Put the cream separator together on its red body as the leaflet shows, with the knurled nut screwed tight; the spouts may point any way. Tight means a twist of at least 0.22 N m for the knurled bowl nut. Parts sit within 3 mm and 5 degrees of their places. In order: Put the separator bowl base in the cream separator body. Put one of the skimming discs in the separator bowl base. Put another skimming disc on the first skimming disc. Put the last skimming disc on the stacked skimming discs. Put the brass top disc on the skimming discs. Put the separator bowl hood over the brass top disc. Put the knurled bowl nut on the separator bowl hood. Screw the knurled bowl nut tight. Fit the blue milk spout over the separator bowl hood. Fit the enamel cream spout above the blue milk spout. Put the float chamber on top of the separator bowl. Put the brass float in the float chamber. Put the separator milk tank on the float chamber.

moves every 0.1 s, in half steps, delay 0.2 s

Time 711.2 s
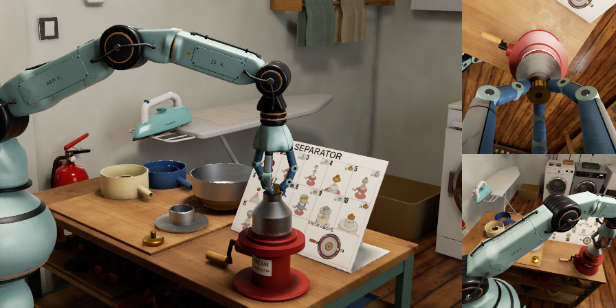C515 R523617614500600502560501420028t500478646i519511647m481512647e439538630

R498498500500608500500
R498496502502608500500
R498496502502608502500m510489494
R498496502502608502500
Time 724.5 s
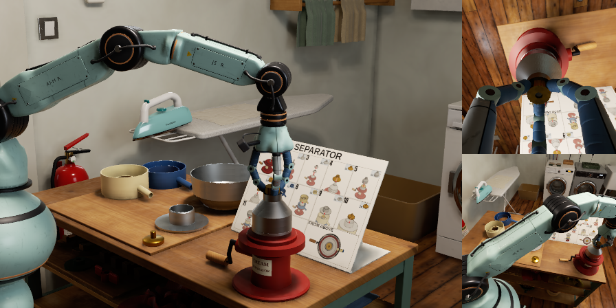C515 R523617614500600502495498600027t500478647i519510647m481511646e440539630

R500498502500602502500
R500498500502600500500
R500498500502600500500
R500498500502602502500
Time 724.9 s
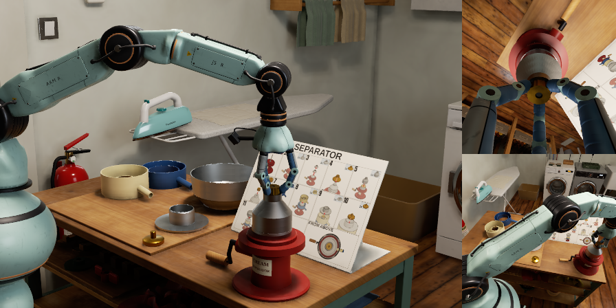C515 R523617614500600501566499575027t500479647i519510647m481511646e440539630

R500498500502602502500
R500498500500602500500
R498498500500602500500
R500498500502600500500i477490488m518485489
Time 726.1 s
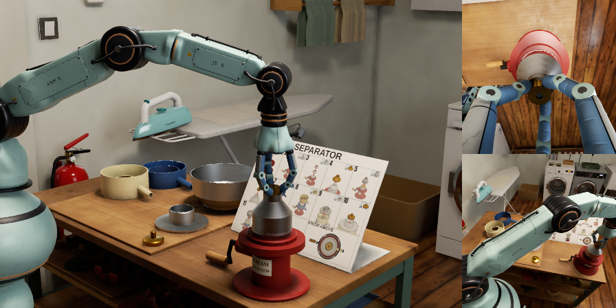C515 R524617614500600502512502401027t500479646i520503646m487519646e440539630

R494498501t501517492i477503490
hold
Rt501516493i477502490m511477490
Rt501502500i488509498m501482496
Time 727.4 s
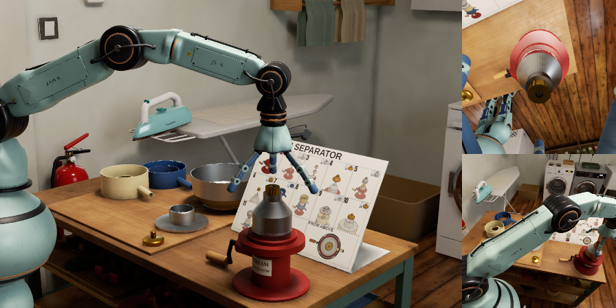C515 R523617614500600502493502400142t500399634i594554631m407554631e440539630

R491496519500496500500t500505504i495497504m505497504
R482494542500494500500t500505504
R469502568502492498500i495497503
R463512587502488498500t500505505i495498503m504498502
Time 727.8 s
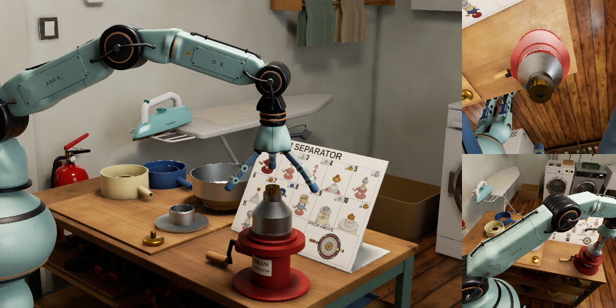C515 R523617616500600502494502400142t500392628i594554630m405555629e439537631

R460516593502486500500i496498502m504498502
R457518595502486500500t500504503m504498502
R457518597502486500500t500505503i494497504m504498503
R457518595502486500500t500501500i499500500m501500500
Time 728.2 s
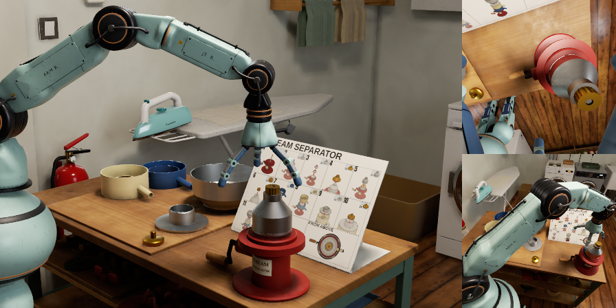C515 R515619633501600503502503400142t500398634i588551634m411551634e433527640

R457518595502486500500i501500500
R457518595504486499500
R457518595504486499500
R457518597502488500500
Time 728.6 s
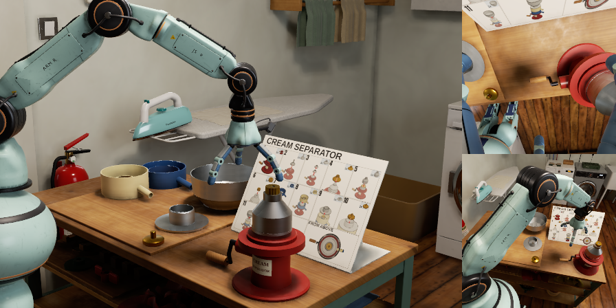C515 R506623655501600504513504401142t500401635i585549635m414550635e428521650

R459518597502488500500
R457518597504486501500
R457518595504486499500
R457518595502486498500
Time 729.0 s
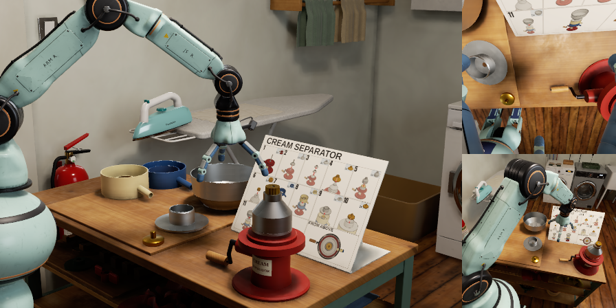C515 R496627676501600505523505403142t500400635i587550635m414550635e424518659

R457518595502486500500
R457518595504488501500
R457518595504488499500
R457518595502486498500
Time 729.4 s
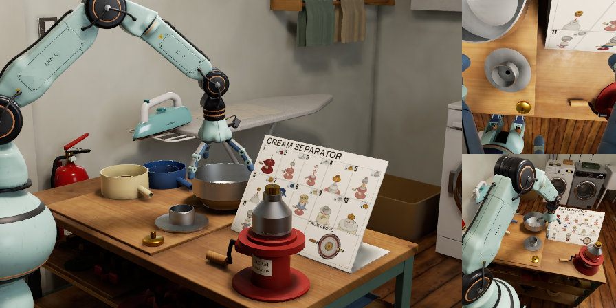C515 R487631697501600507533506406142t500400635i587550635m414550635e420518669

R457518597502486498500
R459518597504486499500
R457518595504486499500
R455520594502486498500
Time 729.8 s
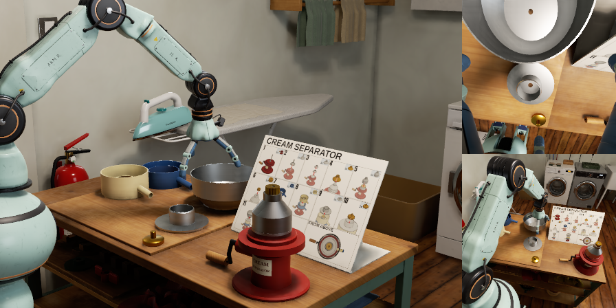C515 R478635718501600508542507410142t500400635i587550635m414550635e417520679

R457518595502486498500
R459518595502488498500
R457518595504488499500
R455518594504486499500
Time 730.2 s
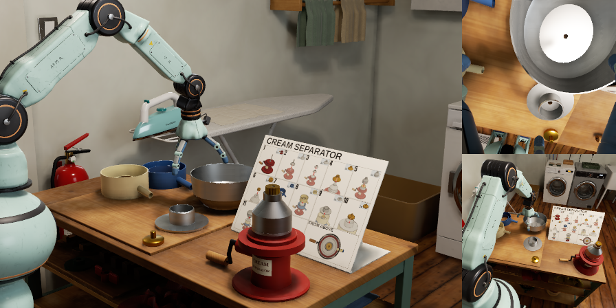C515 R469639740502600510552508415142t500400635i587550635m414550635e414525690

R457518595502486498500
R457518597502486498500
R457518595504486499500
R458518593504488499500
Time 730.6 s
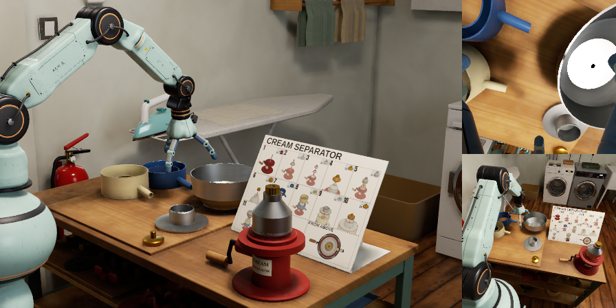C515 R459643761502599511560508421142t500400635i587550635m414550635e410532701

R458518593503488496500
R457518595503486496500
R457520597504486499500
R458520593504486499500
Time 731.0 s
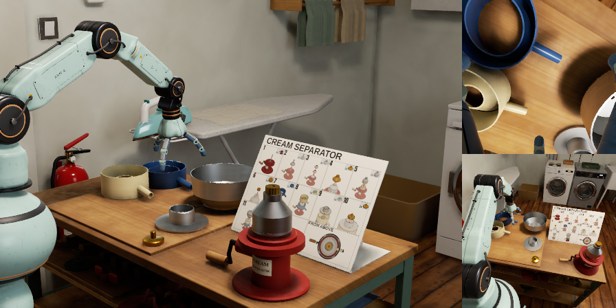C515 R450647782502599513568508427142t500400635i587550635m414550635e406543711

R463520585503488496500
R469520574503490496500
R476520551
R488518528502496500500
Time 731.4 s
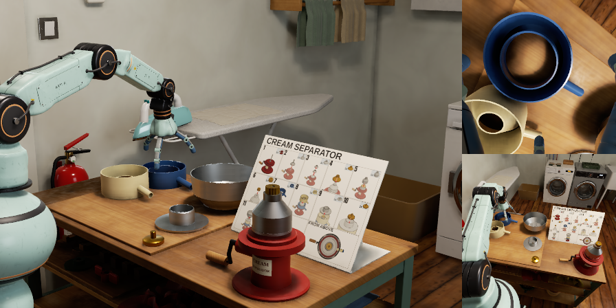C515 R441651802502599514575507435142t500400635i587550635m414550635e401560722

R496512512
hold
hold
hold
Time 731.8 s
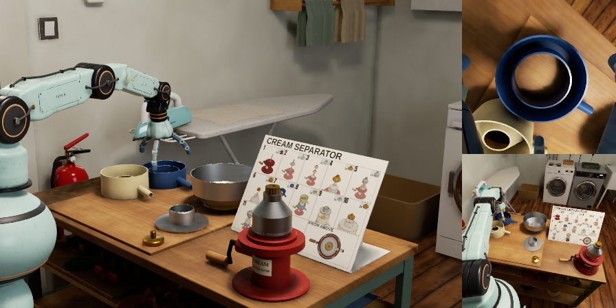C515 R438655810502599515578508438142t500400635i587550635m414550635e399573725

R506512501
R508526501
R506538501
R502538500
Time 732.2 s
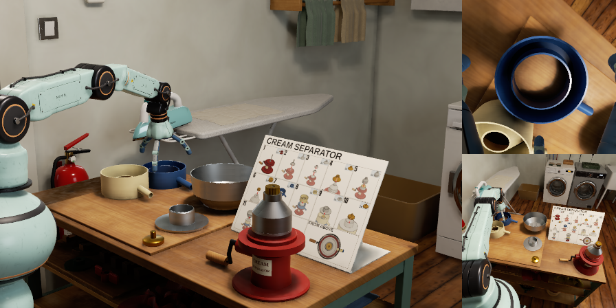C515 R438656810502599515578508438142t500400635i587550635m414550635e399574725

R500532500
R500522500
hold
hold
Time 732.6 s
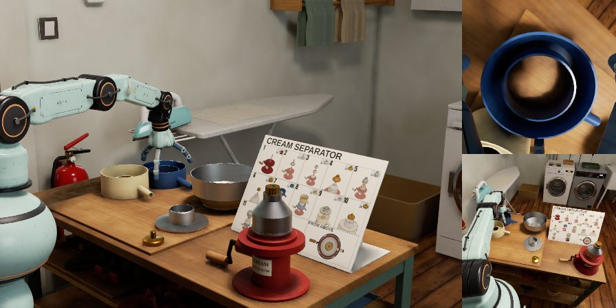C515 R439664810502599515578508438142t500400635i587550635m414550635e399582725

hold
Rt500505504i496498503m504497504
hold
Rt500505504i495498504
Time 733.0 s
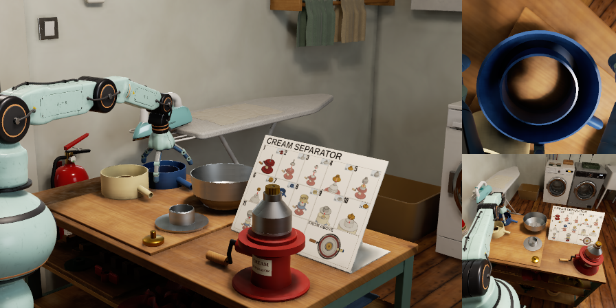C515 R439665810502599515578508438142t500401635i587550635m414550635e399583725

Rt500505503i495498504m504498503
Rt500505503i495498504m504498503
Rt500504503i495497504m504498503
Rt500503502i495497504m503498503
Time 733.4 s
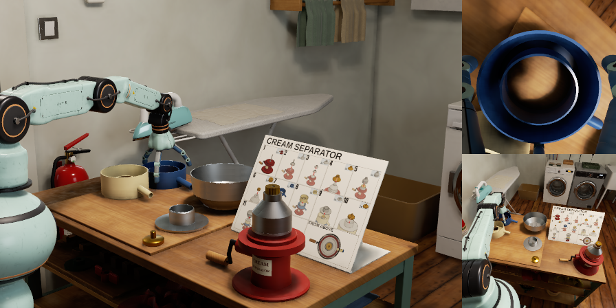C515 R439665810502599515578508438142t500407640i581547639m419547639e399583725

Rt500503502i495497504m503498503
Rt500503502i494497504m499500500
Rt500503502i499499500
Rt500502501i492495504m508496504
Rt500509503i482489507m519489508
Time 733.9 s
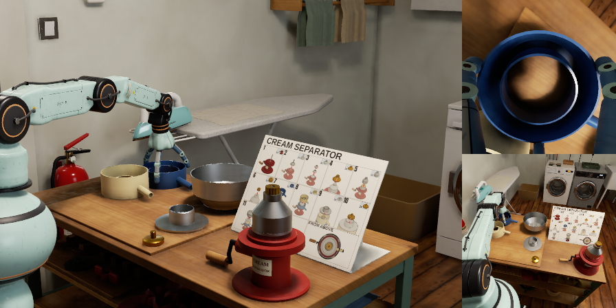C515 R439665810502599515578508438142t500412643i577545643m420546641e399582725

R500502500t500517505i471483509m529484510
Rt500519506i470483509m528485509
Rm525486508
hold
Ri470483508
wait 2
R498500502
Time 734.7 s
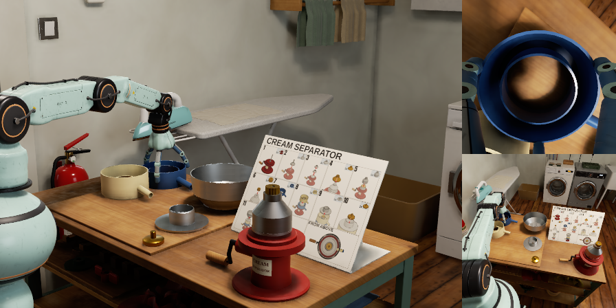C515 R439665810502599515578508438142t500413644i575543644m425543643e399582725

R498492502
R500476500
R500454500
R500424498i472483508m524487508
R503400494
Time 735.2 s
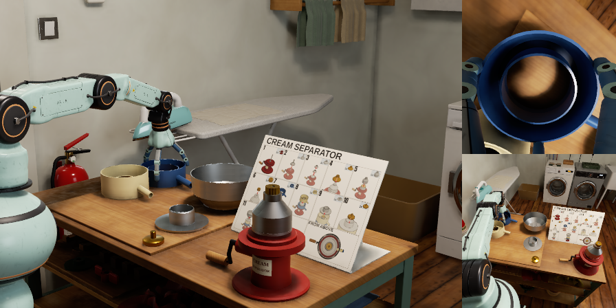C515 R439662810502599515578508438142t500413644i575543644m425542643e399580725

R511394477
R519408456
R529432431
R537454415
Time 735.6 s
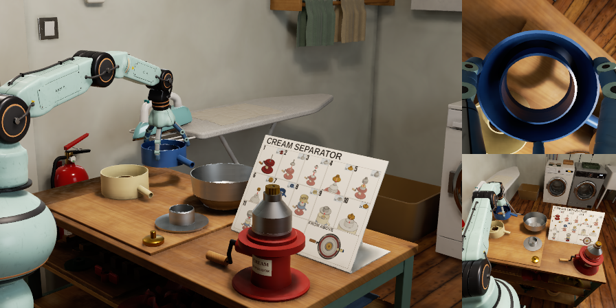C515 R441642807502599516578508438142t500413643i575542644m425542643e400563723

R541466405
R543468405
R543470405
R542470407
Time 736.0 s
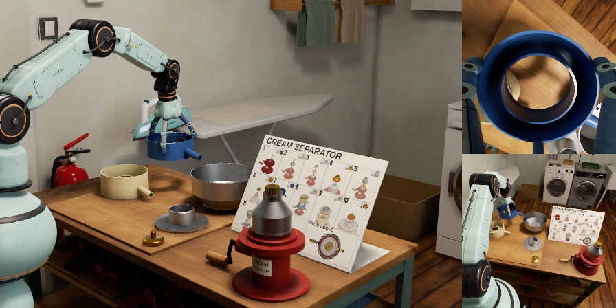C515 R449633788502599516578508438142t500413643i575542644m425542643e403541712

R543470405t501519506i472482508m523488508
R541470405
R541470405
R543470405
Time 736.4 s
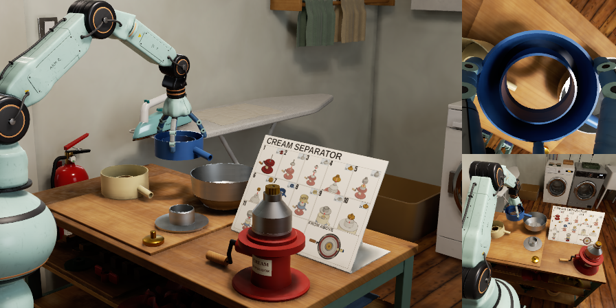C515 R458627767502599516578509438142t500413643i575542644m425542643e406527700

R543470405
R541470405
R541470405
R541470405
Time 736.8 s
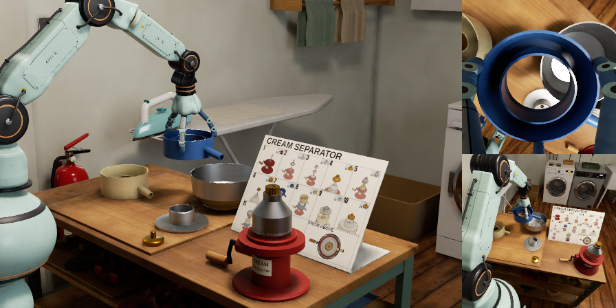C515 R467621746502599516578509438142t500413643i575542644m425542643e407518688

R543470405
R543470405t501519506m522487508
R540472407t501519506i472482508
R541470405t501519506
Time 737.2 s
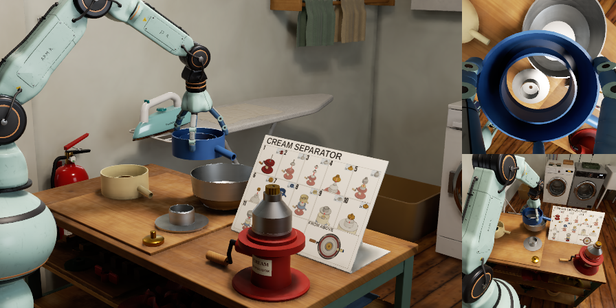C515 R476614725502599516578509438142t500412643i575542644m425542643e409512677

R543470405t501520506m522487507
R543470405t501520506
R540472407t502520506
R540474407t502520506m521488507
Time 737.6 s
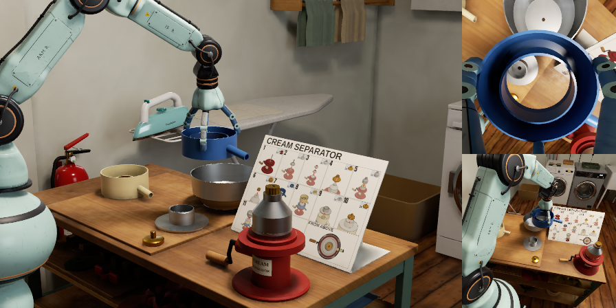C515 R485608704502599516578509438142t500412643i575542644m425542643e410509667

R541474405t502520506
R543478403t502520506
R543482403t502520506
R541484403t502520506m520487507
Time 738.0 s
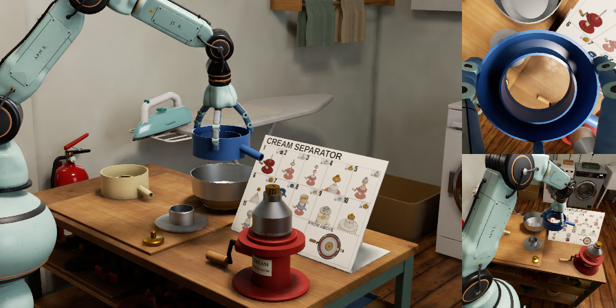C515 R494603683502599516578509438142t500412643i575541644m426542643e413509659

R541486401t502520506
R543490403t502520506i472482508
R543494403t502521506m520488507
R541494403t502521506
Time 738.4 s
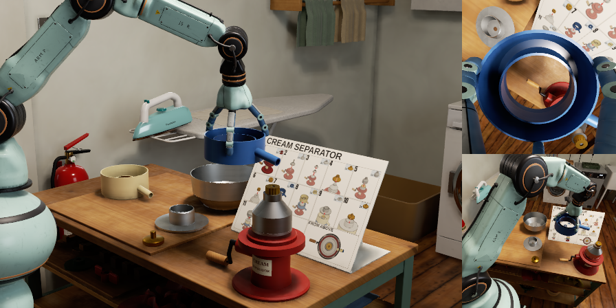C515 R503600662502599517578509438142t500412643i575541644m425541643e418512650

R541496401t502521506
R541498403t502521506
R543498403t502521507
R540498407496500497500t502521507
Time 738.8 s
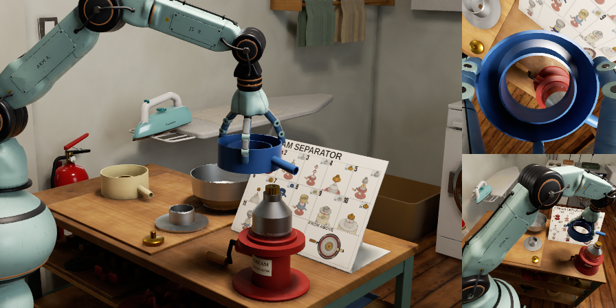C515 R512600640502599517578509438142t500412643i575541644m425542643e426518641

R537500413t502521507i473481508
R532502424t502521507
R524508447500502500500t502521506m519488507
R515510470t502522507i473482508
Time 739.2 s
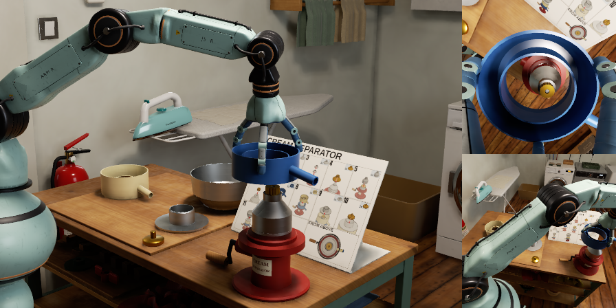C515 R521600620502599515578508438142t500412643i575541644m425542643e434529630

R506504489t502522507
Rt502522507
Rt502522507
R498498500t503522507
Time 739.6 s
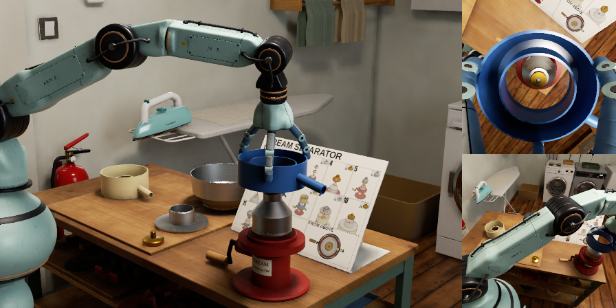C515 R523602614502599516578509437142t500412643i575541644m425542643e438537625

Rt503522507m518488507
Rt503522507
R500500500t503522507
R500518500500500498500t503522507
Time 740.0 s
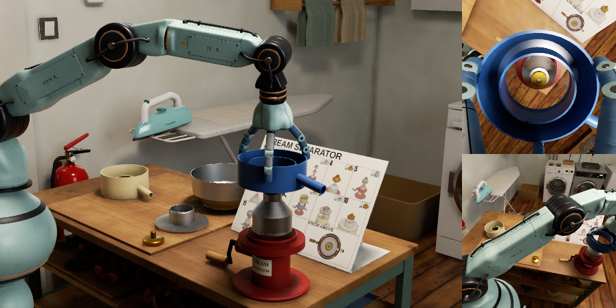C515 R523602614502599516578508437142t500412643i575541644m425541643e438537625

R502538498t503522507i473481508m518489507
R502558498t503522507
R500572500t503522507
R498578502t503522507
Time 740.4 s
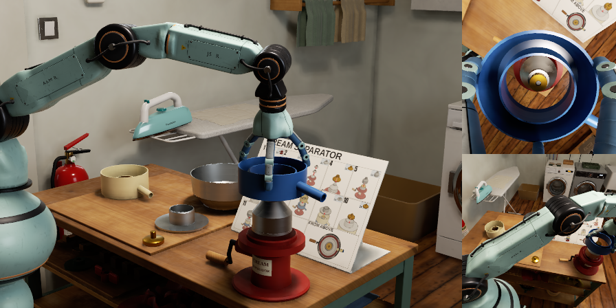C515 R524608614503599516578508437142t500412643i575541645m425541643e438538625

R498574500t503522507
R500564500t503523507
R500552500t503523507
R498540500t503523507
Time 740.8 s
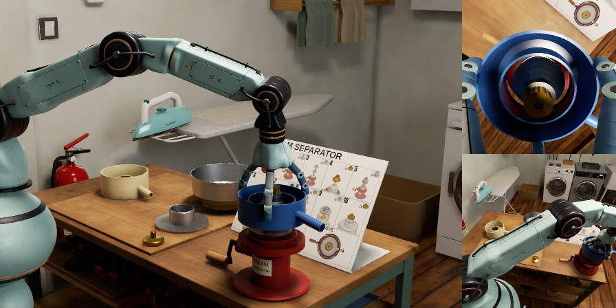C515 R523626614502599516578508437142t500412643i575541645m425542643e440542625

R498526502t503523507m517489507
R500518502t503523507
R500516500t503523507
Rt503523507
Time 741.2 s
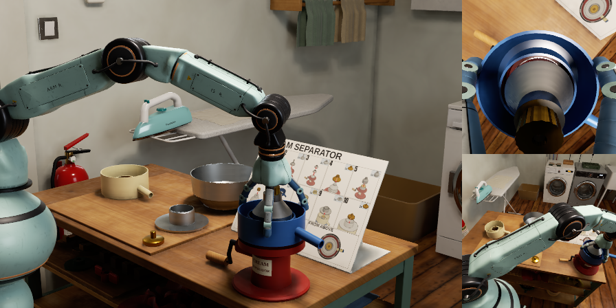C515 R523634614503599516578508437142t500412643i575541645m424542643e442545625

Rt503523507
R500502500t503523507
Rt503523507
R500504500t502517506i480486507m513492506
Rt501506502i494495503m504497502
Rt500499499i501501499m499500499
Rt500497498i502501498m498501498
Rt500495497i504502497m496502497
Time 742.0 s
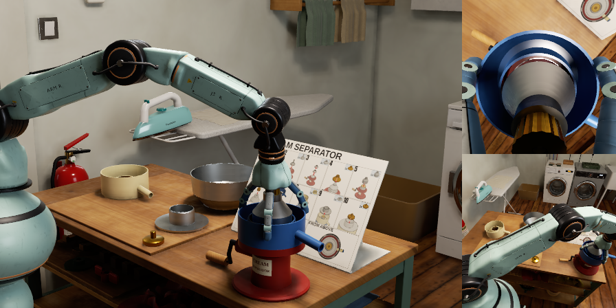C515 R523636614503599516578508437142t500412643i575542644m424542643e442546625

Rt500487491i511507491m487508491
Rt500490492i511508491m488509491
Rt500494495i507505494m495505495
Ri502502498
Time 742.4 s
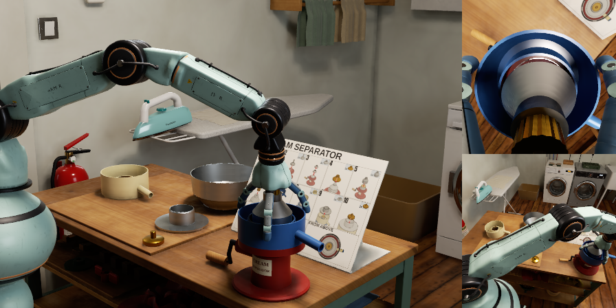C515 R523636614503599516578508437142t500405639i580545640m419545639e442546625

R500500500t500501501
hold
hold
R500496500
R500476500
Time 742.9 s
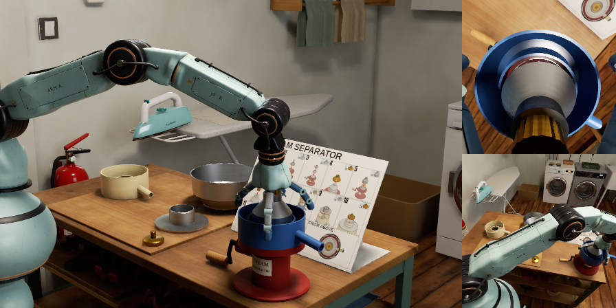C515 R523636614503599516578508437142t500400634i587550635m414549635e442546625

R500452500
R500424500
R497408506
R480420527500496500500
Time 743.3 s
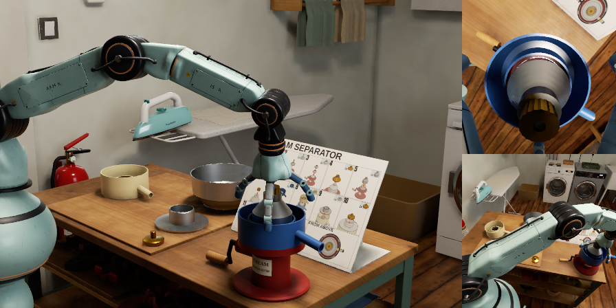C515 R523629614503599516578508437142t500400635i587550635m414549635e441544625

R462442553498492502500
R448468575498490502500
R443492584498488502500
R440506586498488500500
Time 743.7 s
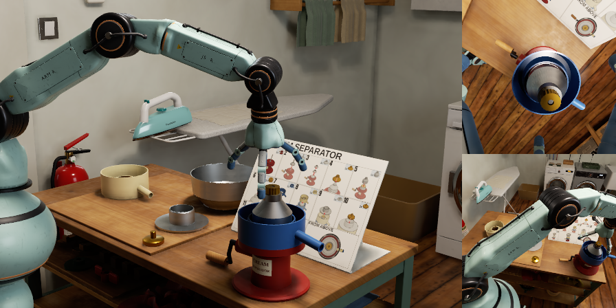C515 R518613622503599515580507440142t500400635i587550635m414549635e435532629

R440510586498488500500
R440512586498488502500
R440516588498488502500
R440518588498488500500
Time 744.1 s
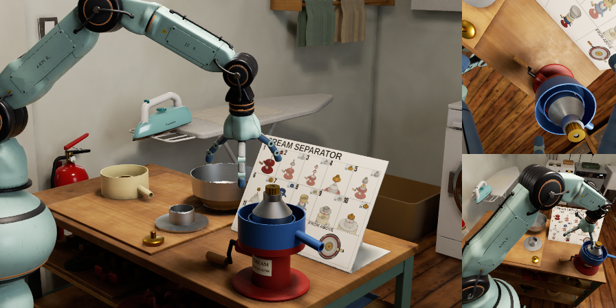C515 R505615641502599513585505448142t500400635i587550635m414549635e426518640

R440520586498488500500
R440520586500488500500
R441520584500488500500
R441520584498488500500
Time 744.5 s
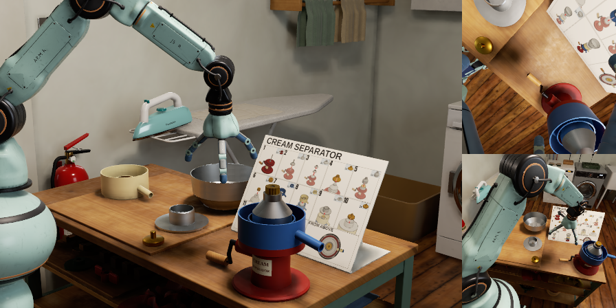C515 R491619660501599511590504456142t500400635i587550635m414549635e418511649

R440520586498488500500
R440518586498488500500
R439520586498488500500
R440520586500490500500
